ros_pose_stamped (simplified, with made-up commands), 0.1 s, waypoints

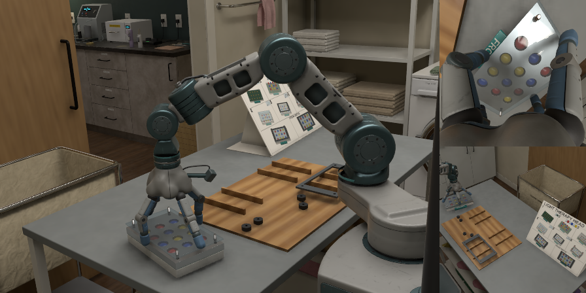R 538 174 57, 0 0 -100, 24 97 0, 125, tips 0 -71 157, 113 0 148, 0 73 158, -112 0 148. Base. Camera -276 959 634, 61 -73 -32, -78 -63 -5
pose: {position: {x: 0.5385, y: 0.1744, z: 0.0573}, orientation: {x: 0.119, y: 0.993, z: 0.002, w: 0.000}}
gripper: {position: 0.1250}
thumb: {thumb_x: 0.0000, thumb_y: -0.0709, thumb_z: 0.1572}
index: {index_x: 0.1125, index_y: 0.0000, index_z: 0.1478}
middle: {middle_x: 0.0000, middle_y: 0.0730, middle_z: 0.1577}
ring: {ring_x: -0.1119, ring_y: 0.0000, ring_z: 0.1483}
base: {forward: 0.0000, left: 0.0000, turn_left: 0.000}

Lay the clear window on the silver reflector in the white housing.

pose: {position: {x: 0.5385, y: 0.1745, z: 0.0570}, orientation: {x: 0.123, y: 0.992, z: 0.002, w: 0.001}}
gripper: {position: 0.1102}
thumb: {thumb_x: 0.0000, thumb_y: -0.0629, thumb_z: 0.1574}
index: {index_x: 0.1093, index_y: 0.0000, index_z: 0.1499}
middle: {middle_x: 0.0000, middle_y: 0.0583, middle_z: 0.1583}
ring: {ring_x: -0.1091, ring_y: 0.0000, ring_z: 0.1501}
base: {forward: -0.0001, left: 0.0000, turn_left: -0.001}
